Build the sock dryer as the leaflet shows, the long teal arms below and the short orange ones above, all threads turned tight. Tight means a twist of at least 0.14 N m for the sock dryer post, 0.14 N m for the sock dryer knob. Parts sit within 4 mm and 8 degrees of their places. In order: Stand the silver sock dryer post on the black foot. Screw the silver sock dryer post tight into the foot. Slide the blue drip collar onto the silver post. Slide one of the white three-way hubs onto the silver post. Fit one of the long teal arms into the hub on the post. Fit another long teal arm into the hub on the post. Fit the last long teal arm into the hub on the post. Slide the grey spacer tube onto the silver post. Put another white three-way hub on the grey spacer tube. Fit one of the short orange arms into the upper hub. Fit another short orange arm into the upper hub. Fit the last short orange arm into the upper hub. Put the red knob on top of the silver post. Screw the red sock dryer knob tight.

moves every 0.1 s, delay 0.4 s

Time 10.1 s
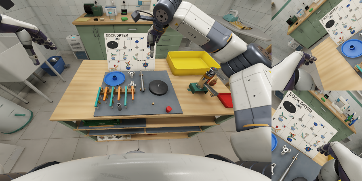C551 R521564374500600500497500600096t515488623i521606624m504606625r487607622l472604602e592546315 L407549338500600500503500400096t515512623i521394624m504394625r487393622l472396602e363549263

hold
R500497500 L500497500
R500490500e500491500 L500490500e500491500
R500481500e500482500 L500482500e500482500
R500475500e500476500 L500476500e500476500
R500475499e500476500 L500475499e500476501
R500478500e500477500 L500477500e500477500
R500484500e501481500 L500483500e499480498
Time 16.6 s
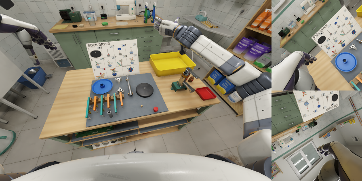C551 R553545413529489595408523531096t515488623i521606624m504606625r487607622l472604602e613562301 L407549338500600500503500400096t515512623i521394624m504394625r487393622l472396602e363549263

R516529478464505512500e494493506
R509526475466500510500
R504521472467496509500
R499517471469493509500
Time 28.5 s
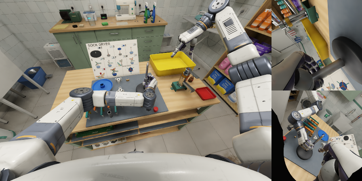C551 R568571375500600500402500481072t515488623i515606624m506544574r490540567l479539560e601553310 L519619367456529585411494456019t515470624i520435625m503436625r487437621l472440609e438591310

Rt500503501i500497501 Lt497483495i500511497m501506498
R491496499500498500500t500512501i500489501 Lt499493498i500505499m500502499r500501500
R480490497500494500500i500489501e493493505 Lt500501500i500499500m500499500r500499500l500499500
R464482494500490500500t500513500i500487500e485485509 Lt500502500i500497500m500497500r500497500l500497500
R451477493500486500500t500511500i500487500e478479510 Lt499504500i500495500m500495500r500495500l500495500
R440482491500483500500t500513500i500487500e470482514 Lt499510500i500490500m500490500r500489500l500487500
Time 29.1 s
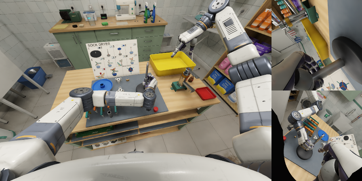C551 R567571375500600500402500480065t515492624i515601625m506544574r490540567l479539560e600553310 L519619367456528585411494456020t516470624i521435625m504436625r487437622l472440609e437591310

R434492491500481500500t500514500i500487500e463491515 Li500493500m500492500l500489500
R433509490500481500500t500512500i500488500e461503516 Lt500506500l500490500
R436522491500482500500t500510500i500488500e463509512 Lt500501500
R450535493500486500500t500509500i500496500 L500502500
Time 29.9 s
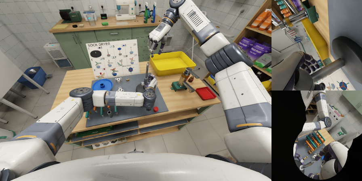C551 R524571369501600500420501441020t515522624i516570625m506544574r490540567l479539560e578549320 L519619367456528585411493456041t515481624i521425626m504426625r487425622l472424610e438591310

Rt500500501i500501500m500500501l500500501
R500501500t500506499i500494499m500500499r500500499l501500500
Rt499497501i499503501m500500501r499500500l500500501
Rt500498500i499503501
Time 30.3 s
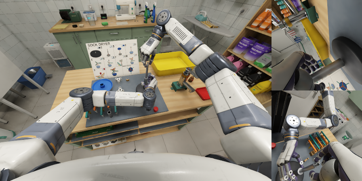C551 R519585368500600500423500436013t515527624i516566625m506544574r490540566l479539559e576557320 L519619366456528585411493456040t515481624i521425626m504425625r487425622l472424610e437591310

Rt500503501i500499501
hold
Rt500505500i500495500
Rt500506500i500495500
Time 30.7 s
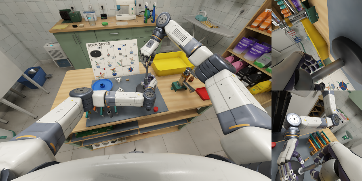C551 R519585368500600500423500436011t515528624i515566625m506543574r490540566l479539560e576557320 L519619367456528585411493456040t515481624i521425626m504425625r487425622l472424610e438591310

Rt500505500i500495500
Rt500505500i501494500
Rt500504498i501495498m500500499l500500499
Rt501511496i502488496m500500497r500500498l500500497
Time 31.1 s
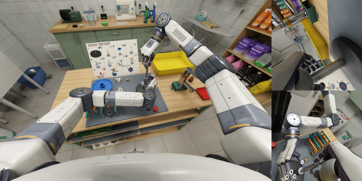C551 R519585368500600500423500436004t515533625i515561626m506543575r490540566l478539560e576557320 L519619367456528585411493456040t515481624i521425626m504425625r487425622l472424610e438591310

R500501500t502517493i503483493r500500497l501500497
Rm500500497
R500500500500504500500t502517494i503482493m500500497r500500497l501501497
R500500500500514500500m500500497r500500497
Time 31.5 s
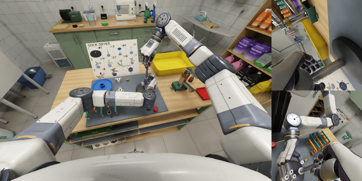C551 R519585368500600500423500437001t515535624i516560626m506544574r490540566l478539559e576557320 L519619367456528585411493456040t515481624i521425626m504425625r487425622l472424610e438591310

R501500500500527500500m500500497
R501500500500541500500i503483494m500500497r500501497l500500498e541509485
R501500500500551500500
R501500500500554500500m500500497r500501497l500501498
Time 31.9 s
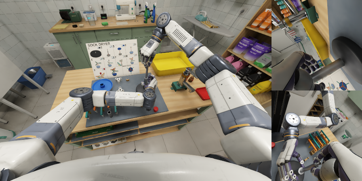C551 R519585368500600500418500443001t515536624i516559625m506544570r490540562l479540555e578558320 L519619367456528585411494456040t515481624i521425626m504425625r487425622l472424610e438591310

R500500500500554500500e538498480
R500500500501553501500i502483493m500500497r500501498l500501498
R500500500501552501500
R500500500501552500500
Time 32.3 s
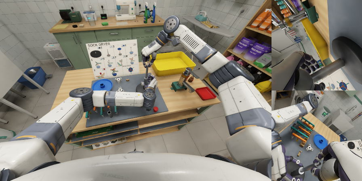C551 R519586368501600500400501505001t514536624i517559626m506544567r490541559l478540553e595562313 L519620367456528585411493456040t515481624i521425626m504425625r487425622l472424610e437591310

R500500500500552500500t504517494m500501499r500501499
R499500500500554500500
R499500501500555501500
R499500501500555500500e469489518
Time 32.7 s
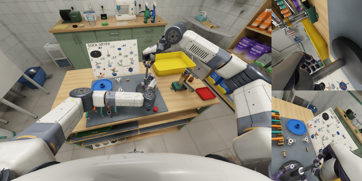C551 R519586368501600500429500571001t514536624i517559625m506544564r490542557l478541551e603558308 L519620367456528585411493456040t515481624i521425626m504425625r487425622l472424610e437591310

R500500501500556500500
R499500501500555499500e458484519 Le500500500
R499500500499555499500t505518494i502484494e456468516
R499501500499555499500e454455512 L500501500
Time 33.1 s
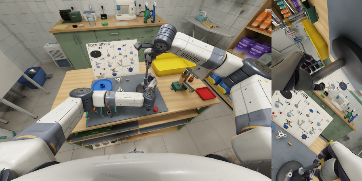C551 R519586368500600500498500600001t514536624i517558625m506545563r490543556l478541551e596555313 L519620367456528585411493456040t515481624i521425626m504425625r487425622l472424610e437591310

R500501501499555499500e454455507
R500500501499556499500e451458503
R500500501499553499500e453467500
R500500501500544500500e461477499
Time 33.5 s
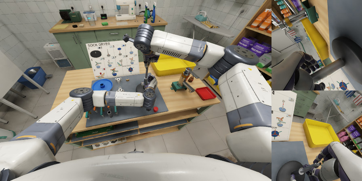C551 R519586368499600500568500573001t514535624i517558625m507545563r490543556l478541551e579544319 L519620367456528585411493456040t515481624i521425626m504425625r487425622l472424610e438591310

R500500501500531500500t506518494e474487498
R500500501499517500500
R500500501
hold
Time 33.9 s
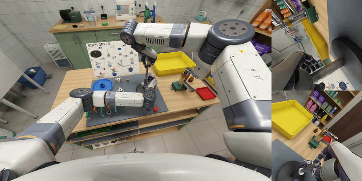C551 R519586368500600500599499510001t514535624i516558625m507545563r490543556l478541551e562530320 L519620366456528585411494456040t515481624i521425626m504425625r487425622l472424610e438591310

R500500501500500501500
hold
Rt507517494i502485494
Rt503508498i500493498
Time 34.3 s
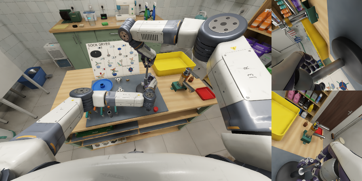C551 R519586368501600500600499495001t514535624i516558625m507545563r490543556l478541551e558529320 L519620366456528585411493456040t515481624i521425626m504425625r487425622l472424610e438591310

Rt499500500i500501500
Rt499498500i500502500
Rt500496500i500504500
Rt502495500i500505500m500499503r500499502l500499501
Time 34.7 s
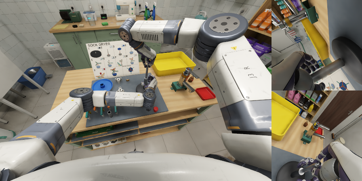C551 R519586368501600501600499495001t515535624i516559625m507545563r490543556l478541551e558529320 L519620367456528585411494456040t515481624i521425626m504425625r487425622l472424610e438591310

Rt502495500m500498504r500497503l501497503
Rt501498500i499502500m500499508r500498506l501498505
Rr500499504l501499503
R500500500500494500500r500500503l500500502e502493498
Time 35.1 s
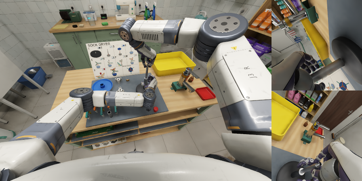C551 R519586368500600500600500495008t514531625i516563625m507545564r490542557l478541551e558529320 L519620366456528585411493456040t515481624i521425626m504425625r487425622l472424610e438591310

R500500500500483500500m500500502r500500502l500500502e507484495
R501499500500469500500m500500502r500500502
R501500499500456500500m500500502r500500502e530484492
R501500499499448500500m500500502r500500502l501500502
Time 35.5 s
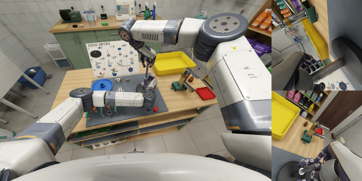C551 R519586368500600500600500498010t515529625i515565626m507543571r490540562l479539556e558528320 L519620366456528585411493456040t515481624i521425626m504425625r487425622l472424610e438591309

R500500500499445500500r500500502
R500500500500445500500
R500499500500446501500l500500501
R500499500500446501500
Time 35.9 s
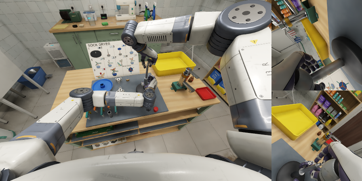C551 R519586368500600500586500552010t515529625i515565626m507543573r490540564l479539558e569522316 L519620366456528585411494456040t515481624i521425626m504425625r487425622l472424610e438591310

R500500500500446501500e547512483
R501500500500446501500
R501500500500448501500
R501500501500452501500e526518490
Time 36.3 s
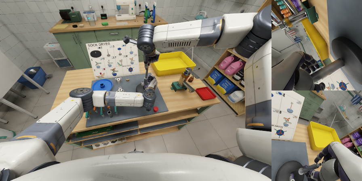C551 R519586368501600499525501597010t515529625i515565626m507543574r490540566l479539559e588523311 L519620366456529585411493456040t515481624i521425626m504425625r487425622l472424610e438591310

R501500501500455501500
R500500501500457501500
R500501501500457501500
R500501502499457501500e495532510
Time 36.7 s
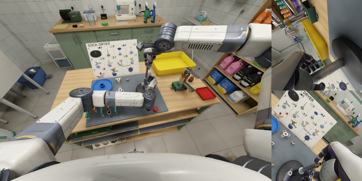C551 R519586367501600500453501589010t515529625i515565626m507543574r490540566l479539559e602530306 L519620366456528585411493456040t515481624i521425626m504425625r487425622l472424610e437591310

R500501501499455500500
R500501500500451500500
R500500500500447500500
R499500500500445500500
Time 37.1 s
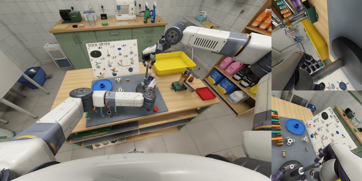C551 R519586368501600500411500546010t515529625i515565626m507543574r490540566l479539559e604540307 L519620366456528585411493456040t515481624i521425626m504425625r487425622l472424610e437591310

R499500500500449500500e453503521
R499500500500458500500
R500500500500471499500
R500500500500486499500
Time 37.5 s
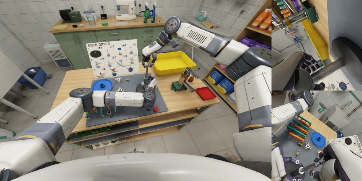C551 R519586368500600500403500476010t515529625i515565626m507543574r490540566l479539559e592548315 L519620366456528585411493456040t515481624i521425626m504425625r487425622l472424610e437591310

hold
hold
hold
Rt500504500i500496500
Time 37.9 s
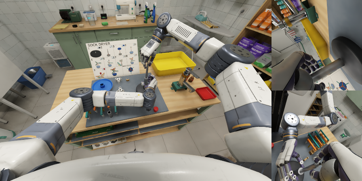C551 R519586368499600500422500437010t515529625i515565626m507543574r490540566l479539559e579548320 L519619366456528585411493456040t515481624i521425626m504425625r487425622l472424610e438591310

R500500500t500506500i501495500
Ri501494500
Rt500505500i501494500
Rt500501500i500498500
Rt501506498i501493498m499500499l500500499
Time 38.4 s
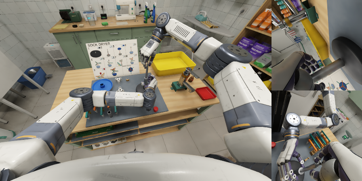C551 R519586368500600500422500437007t515531625i515563626m507543574r490540566l479539559e579548320 L519619366456528585411493456040t515481624i521425626m504425625r487425622l472424610e438591310

Rt501513495i502487495m500500497r500500497l500500498
Rt502518493i503483493l501500497
Rm500500497r500500497
R501500500500508500500t502517494i503483493m500500497r500500497l501501497
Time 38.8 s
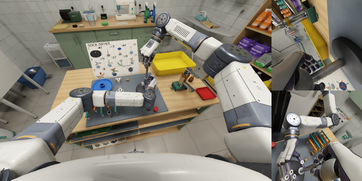C551 R519585368500600500422500437002t515534625i516559626m506543574r490540566l479539559e579548320 L519619366456528585411493456040t515481624i521425626m504425625r487425622l472424610e438591310

R500500500500520500500m500500497r500500497
R501500500500535500500m500500497r500500497l500500498e536498488
R501500500500546500500m500500497r500500497l500500498
R501500500500552500500
R500500500501554501500m500500497r500501498l500501498e541488477
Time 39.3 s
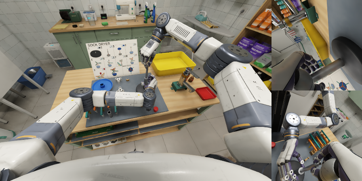C551 R519586368500600500418500443001t515536624i517559625m506544570r490540562l479539555e583548318 L519619366456529585411494456040t515481624i521425626m504425625r487425622l472424610e438591310

R500500500501551501500e530475479
R500500500501547501500
R500500500500544501500t505517494m500501498r499501499l500501499
R500500500500543501500e501472493
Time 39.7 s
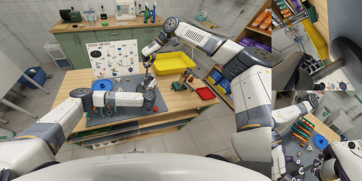C551 R519586368501600500400501505000t514536624i517559625m507544566r490540558l479540553e600546311 L519620366456528585411493456040t515481624i521425626m504425625r487425622l472424610e437591310

R500500500500543500500
R500500500500545500500r500501499l500501499e485470501
R499500500500547500500
R500500500500550500500
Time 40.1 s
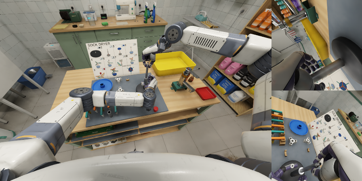C551 R519586368500600500424500565001t514535624i517558625m507544564r490541557l478541552e605534305 L519619366456528585411493456040t515481624i521425626m504425625r487425622l472424610e438591310

R500500501500552500500e462482514
R499500501500554500500
R499500501500555499500
R499500501500555499500e449495516
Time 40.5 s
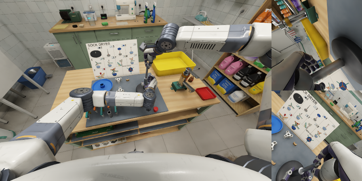C551 R519586368500600500478500598001t514535624i517558625m507545563r490542556l478542551e597524307 L519620366456528585411493456040t515481624i521425626m504425625r487425622l472424610e438591310

R500500501499555499500
R500500501499555500500
R500500501499555500500t506518494i502485494r500501500e457510510
R500500500499549500500
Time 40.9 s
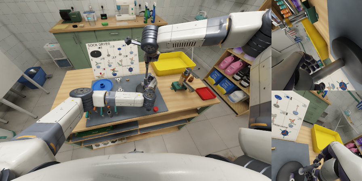C551 R519586368500600500551500586001t514535624i517558625m507545563r490542556l478542551e579520314 L519620367456528585411493456040t515481624i521425626m504425625r487425622l472424610e438591310

R499500500499539499500e468506504
R500500501499525500500e477499501
R500500501500512500500
hold
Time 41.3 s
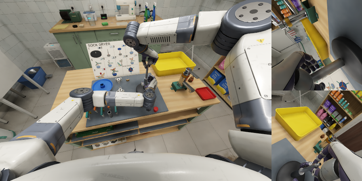C551 R519586368500600501596500527001t514535624i517558625m507545563r490543556l478542551e562524318 L519620366456528585411493456040t515481624i521425626m504425625r487425622l472424610e438591310

R500500501499501501500
hold
hold
R500500501500500500500
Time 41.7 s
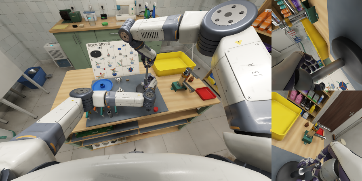C551 R519586368501600501600499497001t514535624i517558625m507545563r490543556l478542551e556523318 L519620367456528585411494456040t515481624i521425626m504425625r487425622l472424610e438591310

Rt507518494
hold
hold
Rt506516495i501487496
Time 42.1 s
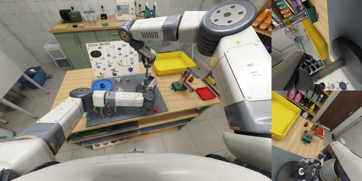C551 R519586368501600501600499497001t514535624i517558625m507545563r490543556l478542551e556523318 L519620367456528585411494456040t515481624i521425626m504425625r487425622l472424610e438591310

Rt502507498i500495498
Rt500499500i500501500
Rt500497500i501503500
Rt501496500i501504500
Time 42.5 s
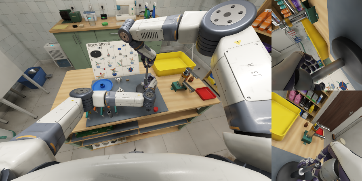C551 R519586368501600501600499497001t514535624i517558625m507545563r490543556l478542551e556523318 L519620367456528585411494456040t515481624i521425626m504425625r487425622l472424610e438591310

Rt501497500i500504500
Ri500502500
Rt500498500i499501500m500499505r500500503l500499501
Ri499501500m500500506r500500504l501498505
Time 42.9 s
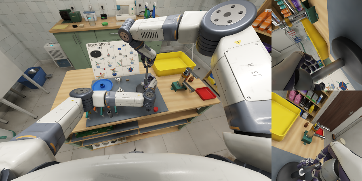C551 R519586368501600501600499497006t514531624i517561625m507545563r490543556l478542551e556523318 L519620366456528585411493456040t515481624i521425626m504425625r487425622l472424610e438591310

R500500499499491501500t501499500m500500506r500499503l500498504
R500500500499480500500i499501500m500498504r500498506l501498506
R500500500500466500500m500499504
R500500500500455500500m500499503r500500503l501500504e532486492
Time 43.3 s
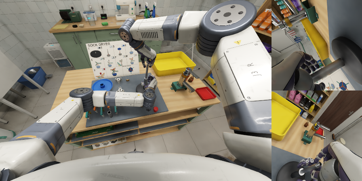C551 R519586368501600501600499497009t514529624i516564625m507544567r490543559l478541552e556523318 L519620366456528585411493456040t515481624i521425626m504425625r487425622l472424610e438591310

R500499499500448500500r500500502l500500502
R501499499500446500500m500501502e544489487
R500500500500445501500
R500500500500446501500r500499501
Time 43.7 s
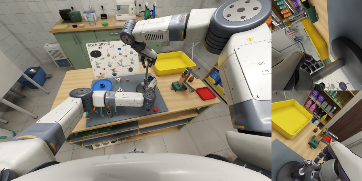C551 R519586368500600500592500540010t515529624i515565625m507543572r490541564l479539558e565520316 L519620366456529585411494456040t515481624i521425626m504425625r487425622l472424610e438591309

R500500500500447500500e548508485
R501500500500447500500
R501500500500448501500e540516486
R501500500500451501500
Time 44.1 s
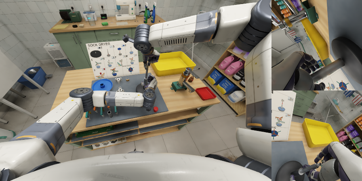C551 R519586368500600500537500593010t515529624i515565625m507543574r490541565l478539559e584518311 L519620366456528585411493456040t515481624i521425626m504425625r487425622l472424610e438591310

R500500501500454501500
R500501502500457501500
R500501502499458501500
R500500501499457501500e505542508
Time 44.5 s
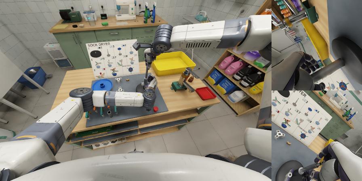C551 R519586367501600500465500594010t515529624i515565625m507544574r490540566l478539559e599524305 L519620367456528585411493456040t515481624i521425626m504425625r487425622l472424610e437591310

R500500501500455501500e497551513
R502502501500453500500
R501501500500449500500
R499500500500447500500
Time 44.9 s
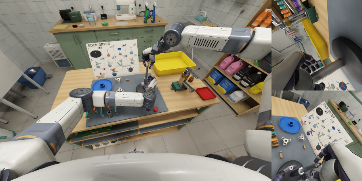C551 R519586368501600500418500557010t515529624i515565625m507544574r490540566l478539559e604536306 L519620366456528585411493456040t515481624i521425626m504425625r487425622l472424610e438591310

R498500500500445500500
R499500500499451500500
R499500500499462499500e458494515
R500500500500475499500
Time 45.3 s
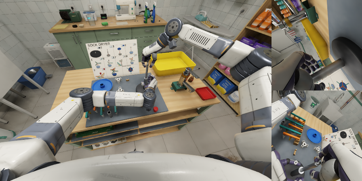C551 R519586368500600501400500491010t515529624i515565625m507544574r490540566l478539559e596548313 L519620366456528585411493456040t515481624i521425626m504425625r487425622l472424610e437591310

R501499500501488499500
R501500499
hold
hold
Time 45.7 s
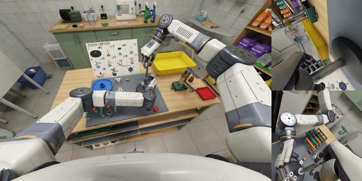C551 R519585368499600500421499439010t515529624i515565625m507544574r490540566l478539559e580547319 L519619366456528585411493456040t515481624i521425626m504425625r487425622l472424610e438591310

Rt500505500i500495500
hold
Rt500505500i501495500
Rt500504500i501495500
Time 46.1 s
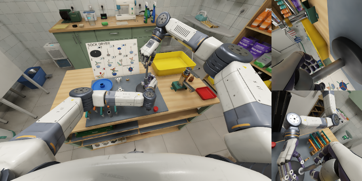C551 R519585368500600500423500437010t515529624i515565625m507544574r490540566l478539559e579547320 L519619366456528585411493456040t515481624i521425626m504425625r487425622l472424610e437591310

Rt500504500i500499500
Rt500503499i500496499
Rt501509497i502489496m500500498r500500498l500501498
Rt502515494i503483493m500500497r500500497l501500497
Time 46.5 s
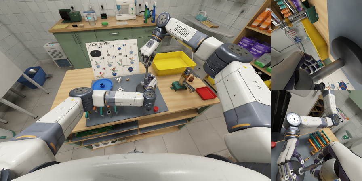C551 R519585368500600500422500437003t515534625i516560626m507544574r490540566l478539559e579547320 L519619366456528585411493456040t515481624i521425626m504425625r487425622l472424610e437591310

R500500500500502500500t502516494i503483493m500500497r500500497l501501497
R500500500500511500500t502516494i503483493m500500497r500500497l501501498
R501500501500522500500i503484494m500500497r500500497l501501498
R501500500500536500500m500500497r500500497l500500498e538498486
R501500500500548500500m500500497r500500497l500500498
R501500500500554500500
